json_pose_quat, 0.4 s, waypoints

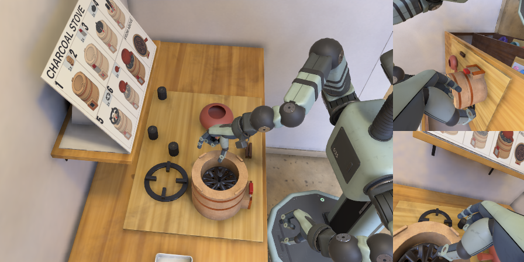R 559 -23 218, 35 28 -90, 68 -74 3, 42, tips 13 4 105, 13 79 105, 5 37 62, -9 34 55. L 409 233 192, 60 -14 -78, 23 97 0, 25, tips 12 -14 104, 13 -65 105, 5 -37 62, -9 -34 56. Base. Camera 694 575 1128, -9 -60 -80, -99 15 0
{"right": {"position": [0.559, -0.023, 0.218], "rotation": [0.068, -0.905, -0.357, -0.218], "gripper": 0.042, "thumb": [0.013, 0.004, 0.105], "index": [0.013, 0.079, 0.105], "middle": [0.005, 0.037, 0.062], "ring": [-0.009, 0.034, 0.055]}, "left": {"position": [0.409, 0.233, 0.192], "rotation": [0.326, 0.110, 0.938, -0.037], "gripper": 0.025, "thumb": [0.012, -0.014, 0.104], "index": [0.013, -0.065, 0.105], "middle": [0.005, -0.037, 0.062], "ring": [-0.009, -0.034, 0.056]}, "base": [0.000, 0.000, 0.000]}

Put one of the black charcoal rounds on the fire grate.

{"right": {"position": [0.611, -0.115, 0.182], "rotation": [0.051, -0.936, -0.292, -0.188], "gripper": 0.032, "thumb": [0.013, 0.012, 0.105], "index": [0.013, 0.071, 0.105]}, "left": {"position": [0.410, 0.232, 0.192], "rotation": [0.328, 0.110, 0.938, -0.036], "ring": [-0.009, -0.034, 0.054]}}
